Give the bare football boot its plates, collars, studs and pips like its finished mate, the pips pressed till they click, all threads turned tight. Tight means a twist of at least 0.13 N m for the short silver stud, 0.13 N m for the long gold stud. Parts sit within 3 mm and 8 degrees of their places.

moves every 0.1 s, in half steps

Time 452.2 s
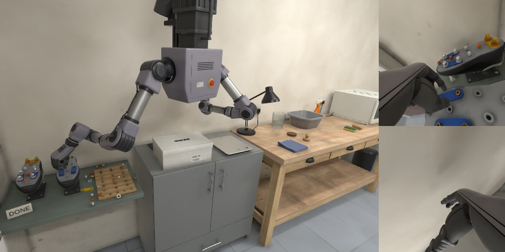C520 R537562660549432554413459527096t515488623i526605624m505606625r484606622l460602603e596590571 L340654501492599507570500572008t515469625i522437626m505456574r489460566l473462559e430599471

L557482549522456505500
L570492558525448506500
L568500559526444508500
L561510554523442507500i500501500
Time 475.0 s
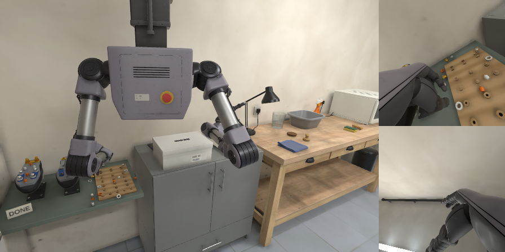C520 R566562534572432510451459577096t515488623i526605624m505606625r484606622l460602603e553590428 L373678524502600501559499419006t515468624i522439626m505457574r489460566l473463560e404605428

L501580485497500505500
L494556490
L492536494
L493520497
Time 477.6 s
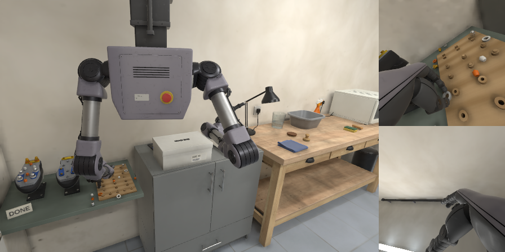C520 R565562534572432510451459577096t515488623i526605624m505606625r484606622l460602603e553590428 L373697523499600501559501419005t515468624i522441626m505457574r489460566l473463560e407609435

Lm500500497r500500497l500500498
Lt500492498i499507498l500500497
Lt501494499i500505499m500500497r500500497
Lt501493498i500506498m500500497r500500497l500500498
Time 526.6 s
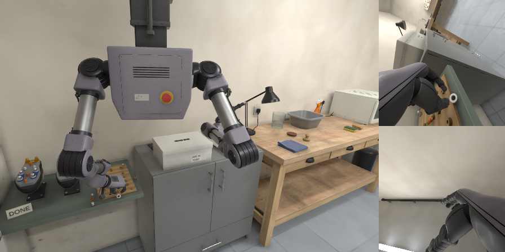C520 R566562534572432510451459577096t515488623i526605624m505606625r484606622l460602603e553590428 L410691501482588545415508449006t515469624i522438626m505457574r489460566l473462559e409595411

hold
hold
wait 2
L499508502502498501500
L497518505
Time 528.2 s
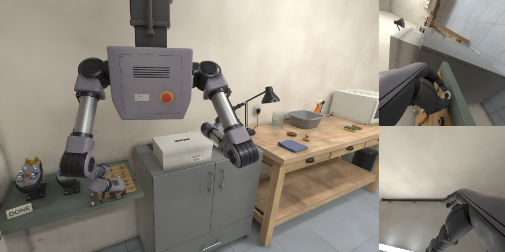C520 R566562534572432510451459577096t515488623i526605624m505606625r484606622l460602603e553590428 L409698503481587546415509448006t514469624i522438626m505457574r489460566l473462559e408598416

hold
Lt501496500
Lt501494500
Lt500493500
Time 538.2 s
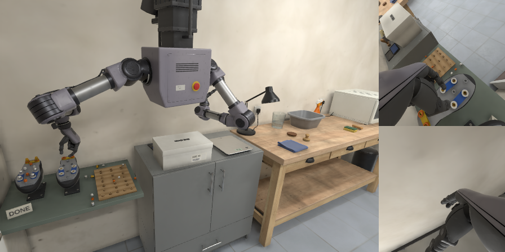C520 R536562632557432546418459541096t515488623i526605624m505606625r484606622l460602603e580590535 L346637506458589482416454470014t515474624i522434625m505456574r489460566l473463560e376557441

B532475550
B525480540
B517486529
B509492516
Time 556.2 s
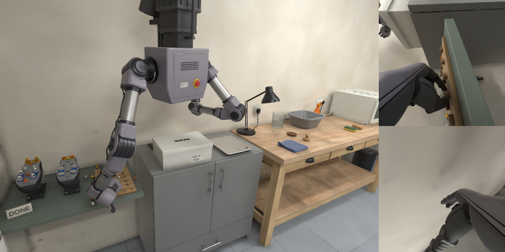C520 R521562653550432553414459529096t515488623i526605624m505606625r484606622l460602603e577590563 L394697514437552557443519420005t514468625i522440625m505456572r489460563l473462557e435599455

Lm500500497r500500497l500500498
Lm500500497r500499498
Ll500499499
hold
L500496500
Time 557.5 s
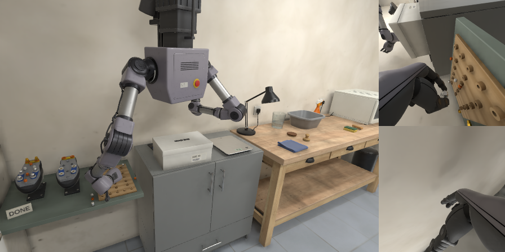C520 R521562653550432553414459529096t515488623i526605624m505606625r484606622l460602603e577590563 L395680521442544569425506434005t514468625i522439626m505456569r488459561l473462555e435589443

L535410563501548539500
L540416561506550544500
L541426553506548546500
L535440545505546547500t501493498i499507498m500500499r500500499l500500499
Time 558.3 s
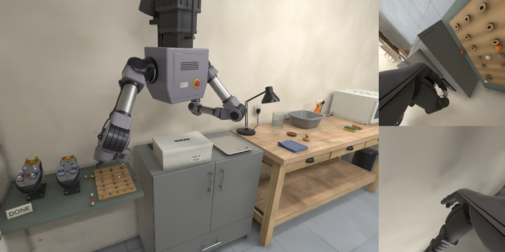C520 R521562653550432553414459529096t515488623i526605624m505606625r484606622l460602603e577590563 L409652542482514597417445493005t514468624i522440626m505456567r488459560l473461554e435583437

L487486515494536556500
L473494509488532559500
L461500503484528559500
L449504496478524560500
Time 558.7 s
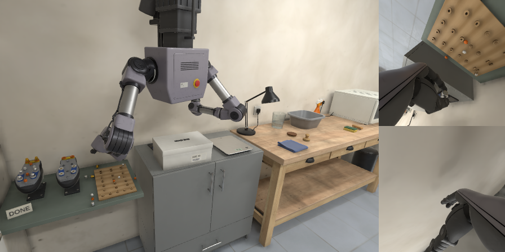C520 R521562653550432553414459529096t515488623i526605624m505606625r484606622l460602603e577590563 L406650544499517599442419513005t515468624i522440626m505456566r488459559l472461554e438587440

L438506490473520560500
L426508480469516559500
L418508473466510559500
L412506465461504557500
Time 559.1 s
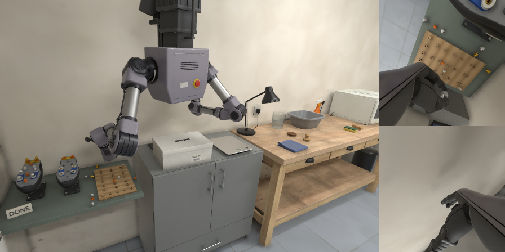C520 R521562653550432553414459529096t515488623i526605624m505606625r484606622l460602603e577590563 L390652540501539592490409539005t515468624i522440626m505456566r488459559l472461554e441593446

L409504459457498554500
L410500452454492551500
L414496446452488548500
L419492441449482547500
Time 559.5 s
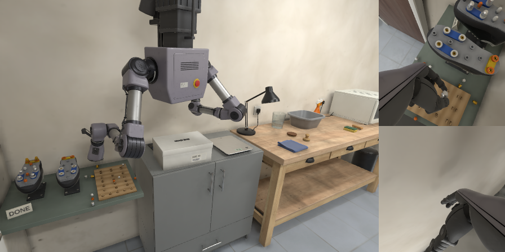C520 R521562653550432553414459529096t515488623i526605624m505606625r484606622l460602603e577590563 L370653529479564574520429567005t515468624i522440626m505456566r488459559l472461554e445600455

L427492440447478543500
L437494444449476542500
L448496452451478541500
L462504467459482535500
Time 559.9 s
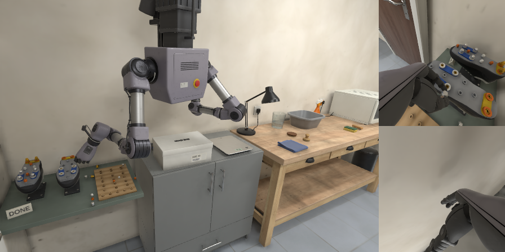C520 R521562653550432553414459529096t515488623i526605624m505606625r484606622l460602603e577590563 L356651517452574547525460588005t515468624i522440626m505456566r488459559l472461554e449607468

L474510483471488527500
L483514493482494518500
L489516496488496512500t501494499i499506498
L494510501495498507500m500500501
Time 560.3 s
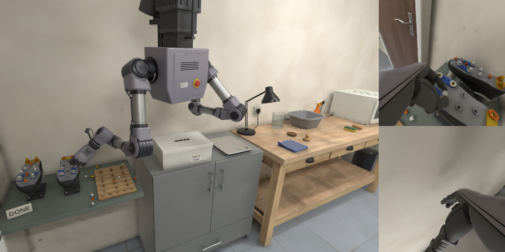C520 R521562653550432553414459529096t515488623i526605624m505606625r484606622l460602603e577590563 L350653513435571528523484596005t515468624i522440626m505456566r488459559l472461554e450610475

Lr500500501l500501501
hold
hold
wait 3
L499508498504500503500
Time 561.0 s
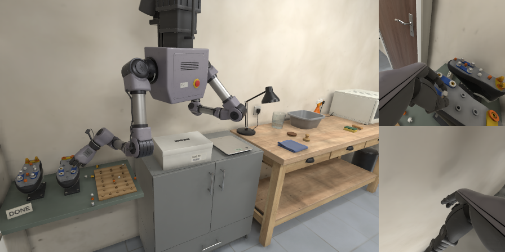C520 R521562653550432553414459529096t515488623i526605624m505606625r484606622l460602603e577590563 L349654513434570527523484596005t514468625i522440626m505456567r488459560l473462555e450610476

L499514498506500504500
L499514498
L498510501501500502500
L498508501
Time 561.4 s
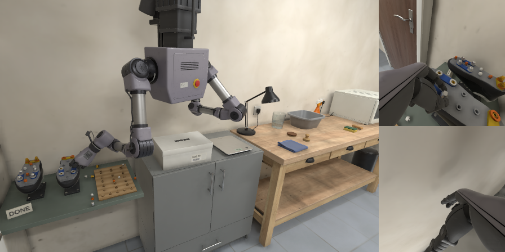C520 R521562653550432553414459529096t515488623i526605624m505606625r484606622l460602603e577590563 L349656513433568529523483596005t514468625i522440626m505456567r488459560l473462555e451610476

L500506500
L502506499
L500506500
hold
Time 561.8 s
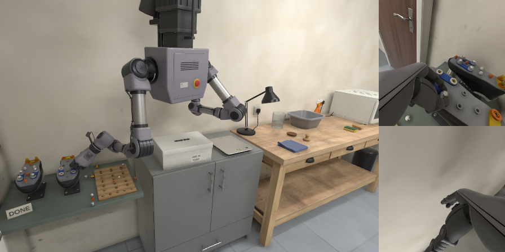C520 R521562653550432553414459529096t515488623i526605624m505606625r484606622l460602603e577590563 L349658513433568529523483596005t514468625i522441626m505456567r488459560l473462555e451610476

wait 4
Lt501497499i500503499
Lt500499500i500501500
Lt500501500i500499500
Li500499500
Lt500501500i500499500
Lt500501500i500498500
Lt500505500i500495500
Li501495500m500500503r500501503l500501502
L500500500t501502500m500500505r500501504l500501503
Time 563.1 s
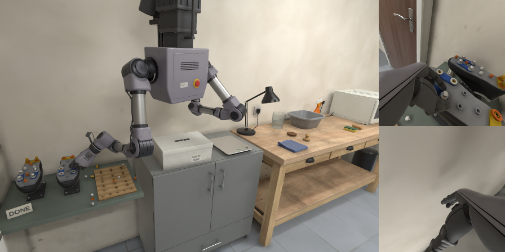C520 R521562653550432553414459529096t515488623i526605624m505606625r484606622l460602603e577590563 L349658513433568529523483596013t514474625i522435626m505457568r489459561l473462555e451610476

Lm500500505r500501504l500500504
Lr500500503
Lm500500502
Ll500500501
hold
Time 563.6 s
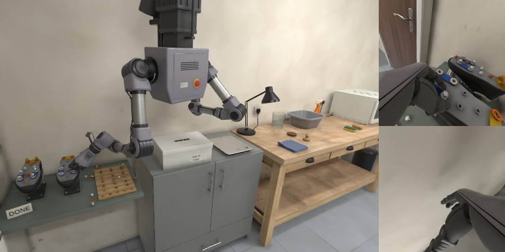C520 R521562653550432553414459529096t515488623i526605624m505606625r484606622l460602603e577590563 L349658513433568529523483596014t515474625i522434626m505457574r489460566l473462559e451610476

L502496499
L504488498
L504478509
L505466524
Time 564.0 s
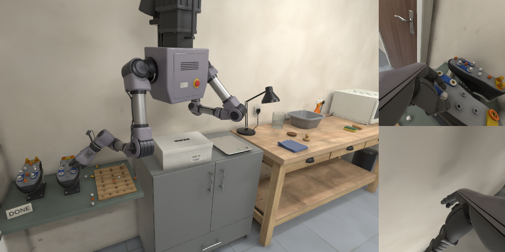C520 R521562653550432553414459529096t515488623i526605624m505606625r484606622l460602603e577590563 L350654514433568529523483596014t515474625i522434626m505457574r489460566l473462560e451610476

L505464556499504498500
L503472590493510495500
L500484611486520489500
L497500619481532483500
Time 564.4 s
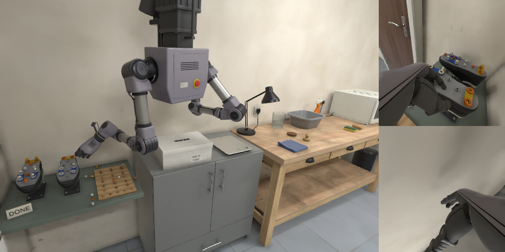C520 R521562653550432553414459529096t515488623i526605624m505606625r484606622l460602603e577590563 L351649534441575531533488594014t515474625i522434626m505457574r489460566l473462560e453613493

L496516615477542480500
L494530612476548478500
L496542606475552476500
L493554601476556478500
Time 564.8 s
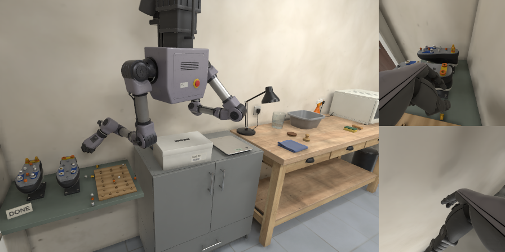C520 R521562653550432553414459529096t515488623i526605624m505606625r484606622l460602603e577590563 L350657558466588532563496578014t515474625i522434626m505457574r489460566l473462560e449614512

L495568591480556481500
L494584580481554483500
L496598566484550485500
L495606549488544488500
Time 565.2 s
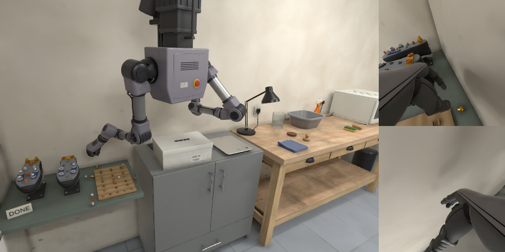C520 R521562653550432553414459529096t515488623i526605624m505606625r484606622l460602603e577590563 L350676574489595528587496549014t515474625i522434626m505457574r489460566l473462560e441613522

L497598530492534493500
L498580514496522495500
L500560504497512499500
L499538498499506498500
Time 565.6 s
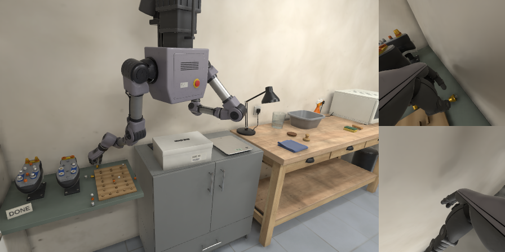C520 R521562653550432553414459529096t515488623i526605624m505606625r484606622l460602603e577590563 L350692578496597525593495536014t515474625i522434626m505457574r489460566l473462560e433611526

L499522498
hold
hold
hold
hold
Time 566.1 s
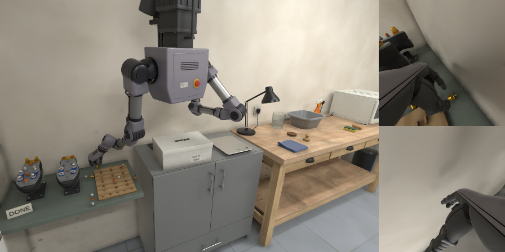C520 R521562653550432553414459529096t515488623i526605624m505606625r484606622l460602603e577590563 L350693577497597526593494535014t515474625i522434626m505457574r489460566l473462560e431611526

hold
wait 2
L497508508500502500500
L494518516500504500500
L492520520501504502500
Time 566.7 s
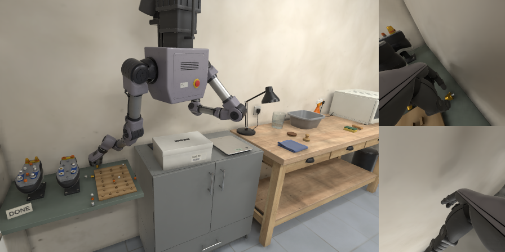C520 R521562653550432553414459529096t515488623i526605624m505606625r484606622l460602603e577590563 L349696580497597526594494534014t515474625i522434626m505457574r489460566l473462560e429610528

L494520516501504502500
L498518510
L500514504
L500510500
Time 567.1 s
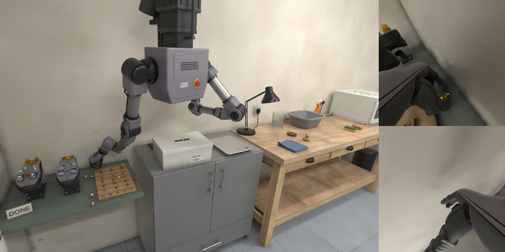C520 R521562653550432553414459529096t515488623i526605624m505606625r484606622l460602603e577590563 L349699582497597526595495532014t515474625i522434626m505457574r489460566l473462560e425609531

L500508500
hold
Lt500500499
Li500499500
hold
Lt500498500i500502500
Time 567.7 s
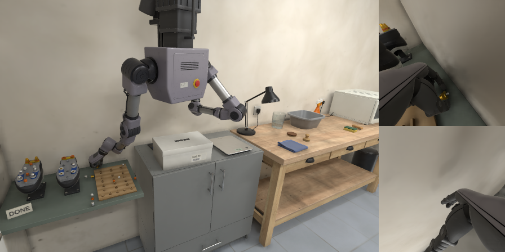C520 R521562653550432553414459529096t515488623i526605624m505606625r484606622l460602603e577590563 L349700582496596526595495532014t515474624i522434626m505457574r489460566l473462560e424608531

Lt500496500i500505500
Lt500496500
Lt500496500i500506500
Lt500496500i500506500
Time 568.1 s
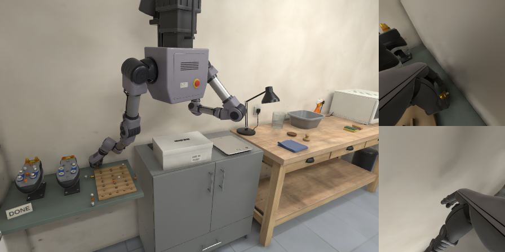C520 R521562653550432553414459529096t515488623i526605624m505606625r484606622l460602603e577590563 L349700582496596526595495532008t515470624i522438626m505457574r489460566l473462560e424608531

Lt500499500i500504500
Lt501497499i500505498l500500499
Lt501495498i500506497m500500497r500500497l500500497
Lt501492498i500507497
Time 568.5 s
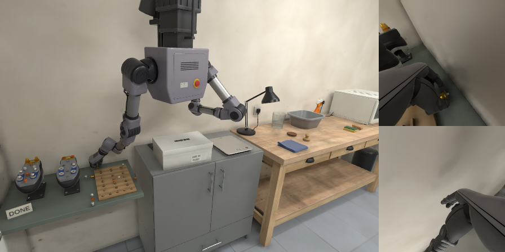C520 R521562653550432553414459529096t515488623i526605624m505606625r484606622l460602603e577590563 L349700582496596526595495532007t515470624i522440625m505457573r489460565l473462558e424608531

Lt501494499i500505499m500500497r500500497l500500498
Lm500500497r500500497l500500498
Lt501495499r500499498l500499498
Lt501494499
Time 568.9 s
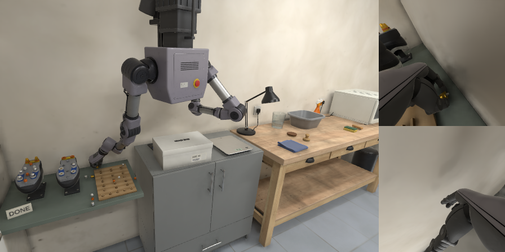C520 R521562653550432553414459529096t515488623i526605624m505606625r484606622l460602603e577590563 L349700582497596526595495532006t515470624i522441626m505456569r489459561l473462555e424608531

hold
L500498500
L499494498
L499490498
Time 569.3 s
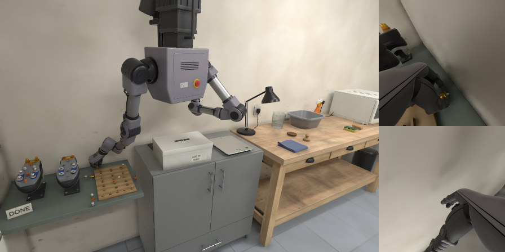C520 R521562653550432553414459529096t515488623i526605624m505606625r484606622l460602603e577590563 L349699581497596526595495532006t515469625i522440626m505457569r488459561l473461555e425608531

L503484496500498500500
L512476483500488500500
L523472465500478500500
L541476438500470500500
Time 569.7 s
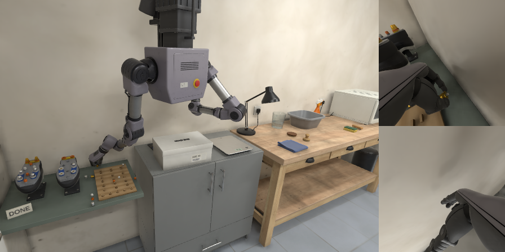C520 R521562653550432553414459529096t515488623i526605624m505606625r484606622l460602603e577590563 L351695578495596526592495540006t515469625i522440626m505457569r488459561l473461555e431611527

L556480418500464500500
L564484407500462500500
L562488408501464502500
L560494409501466502500t501493498i499506498m500500499
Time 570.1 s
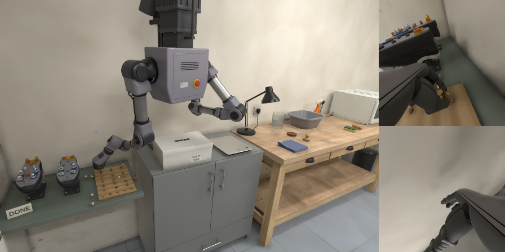C520 R521562653550432553414459529096t515488623i526605624m505606625r484606622l460602603e577590563 L363691559488596524578494562006t515469625i522440626m505457569r488459561l473461555e447614515

L562496408500468500500r500500499l500500499
L562498408500470500500m500499498
L562500408500472500500r500500499
L563504410500474500500
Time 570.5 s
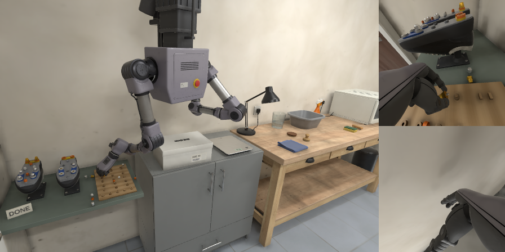C520 R521562653550432553414459529096t515488623i526605624m505606625r484606622l460602603e577590563 L376690539482596522562494578006t514469624i522440626m505456567r488459560l473461554e460613503

L564506407500476500500t502495499
L560510409500484500500t502494499
L556514413500492500500t502495499i500505498m500501501
L546520429
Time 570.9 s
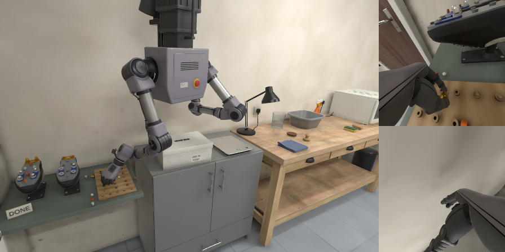C520 R521562653550432553414459529096t515488623i526605624m505606625r484606622l460602603e577590563 L389692520480596519552494585006t515469625i522440626m505456567r488459560l473461554e471608490

L531522454r500500501l500500501
L515522480
L504516494
L500510500
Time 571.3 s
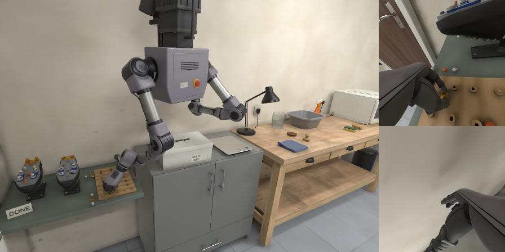C520 R521562653550432553414459529096t515488623i526605624m505606625r484606622l460602603e577590563 L394696513480596519552494585006t515469625i522440625m505457567r488459560l473461555e473607485

L500508500
L500506500
hold
L500502500
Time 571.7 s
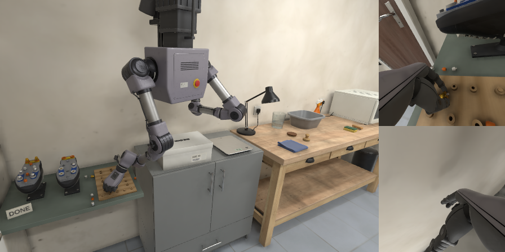C520 R521562653550432553414459529096t515488623i526605624m505606625r484606622l460602603e577590563 L394697513480596519552494585006t515470625i522441625m505457567r488459560l473461555e472607486

hold
hold
Lt500497500i500502500
Lt500499500i500500501
Lt500501500i500499500
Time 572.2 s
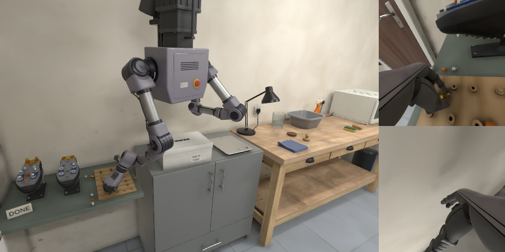C520 R521562653550432553414459529096t515488623i526605624m505606625r484606622l460602603e577590563 L394697513480596519552494585007t515471625i522441626m505457567r488459560l473461555e472607486

hold
Lt500501500i500498500
Li500498500
Lt501505500i501494500
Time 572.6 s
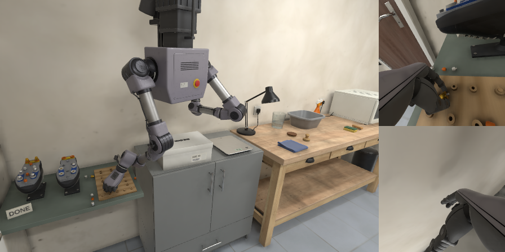C520 R521562653550432553414459529096t515488623i526605624m505606625r484606622l460602603e577590563 L394697513480596519552494585008t515471625i522440625m505457567r488459560l473461555e472607486

Lt501506500i501493500
hold
Lt500504499i501495500
Lt499501500i500495501
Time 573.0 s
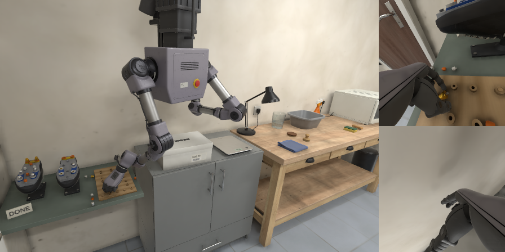C520 R521562653550432553414459529096t515488623i526605624m505606625r484606622l460602603e577590563 L394698513480596519552494585017t516477624i522435625m505457567r488459560l473461555e472607486

L500500500t499498500
L500496500
L499490498t500498500
L499486498505494496500i500500501m500500501r500500501l500500501
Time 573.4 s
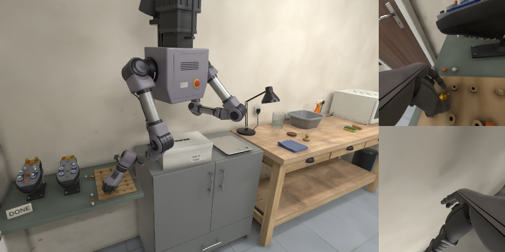C520 R521562653550432553414459529096t515488623i526605624m505606625r484606622l460602603e577590563 L394696513480596519551493586016t515475625i522431626m505457567r488459560l473461555e473607485

L499486498514486489500t500499500i500502500m500500504r500501503l500501503
L497486495524476480500m500500505r500501504l500501503
L497486493531466472500m500500505r500501504l500501503
L497488495535458466500
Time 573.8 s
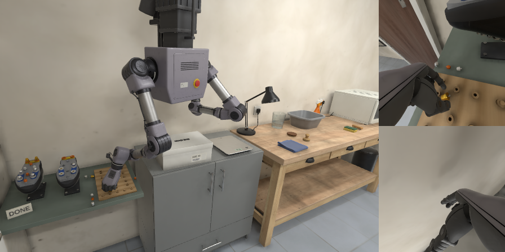C520 R521562653550432553413459529096t515488623i526605624m505606625r484606622l460602603e577590563 L394694513488594532535474590015t515474625i522433626m505457573r489460565l473462558e470607481

L498490496536456465500
L500490496536456465500
L502490495535456466500
L501492493535452466500
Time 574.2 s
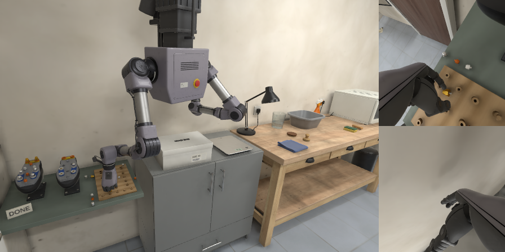C520 R521562653550432553413459529096t515488623i526605624m505606625r484606622l460602603e577590563 L394691513497583556490444582015t515474625i522433626m505457574r489460566l473462559e459605469

L501494493533450467500
L502494495531452467500
L504494494533450467500
L502494495531450467500
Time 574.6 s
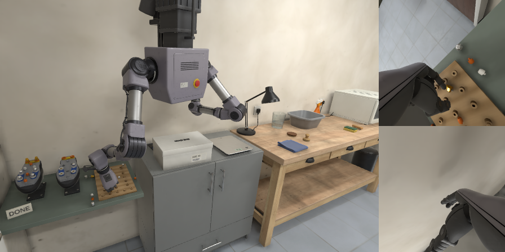C520 R521562653550432553414459529096t515488623i526605624m505606625r484606622l460602603e577590563 L395689513491569572449435556015t515474625i522433626m505457574r489460566l473462559e446599454

L504496494528450466500
L503496496528448466500
L504496494527448469500
L504496494527448469500
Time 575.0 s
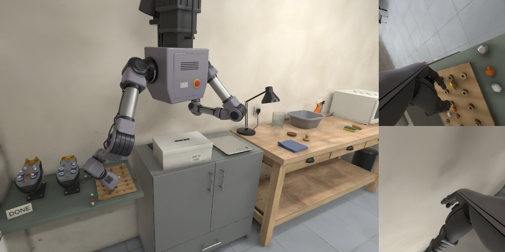C520 R521562653550432553414459529096t515488623i526605624m505606625r484606622l460602603e577590563 L395688513477557579420442518015t515474625i522433626m505457574r489460566l473462559e437591445

L505496496525448468500
L503496496525446468500
L504496498525446468500
L505496497526446467500
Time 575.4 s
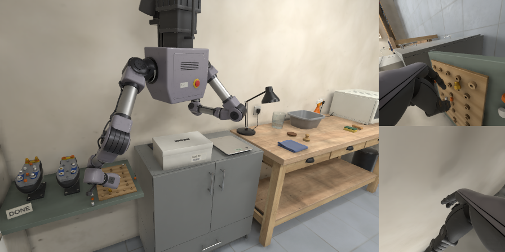C520 R521562653550432553414459529096t515488623i526605624m505606625r484606622l460602603e577590563 L395686512458550576410464474015t515474625i522433626m505457574r489460566l473462559e434587441

L506496499525448468500
L505494502525446468500
L505494502525446468500
L505494502525446468500
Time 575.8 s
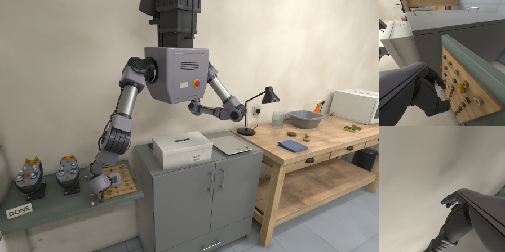C520 R521562653550432553414459529096t515488623i526605624m505606625r484606622l460602603e577590563 L396685512441550564423492436015t515474625i522433626m505457574r489460566l473462559e435586440

L504494503525448468500
L504494503522454472500
L504496503516464479500
L501498502513476485500
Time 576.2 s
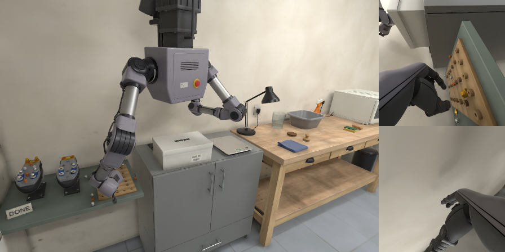C520 R521562653550432553414459529096t515488623i526605624m505606625r484606622l460602603e577590563 L396684512433554551447514416015t515474625i522433626m505457574r489460566l473462559e439588441

L499502503507486492500
L497502504503494496500
hold
hold
hold
